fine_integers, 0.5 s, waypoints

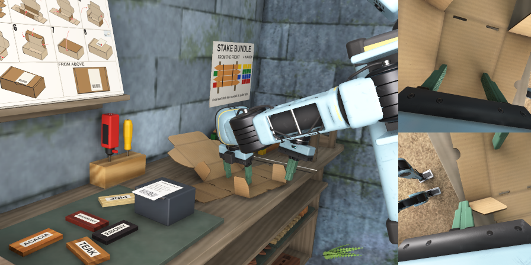R 395 -155 33, 10 15 -98, 99 -13 8, 0. L 540 -64 17, -3 -27 -96, -99 11 0, 76. Base. Camera -93 1075 466, 56 -79 -23, -81 -59 6
39521,-15450,3329,-23153,-20380,-2624,0,54037,-6396,1682,19471,-21808,2729,7598,0,0,0

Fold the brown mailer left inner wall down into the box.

42683,-15938,5944,-23013,-20243,-2408,0,54088,-6352,193,19561,-21760,2713,7606,6,2,-1
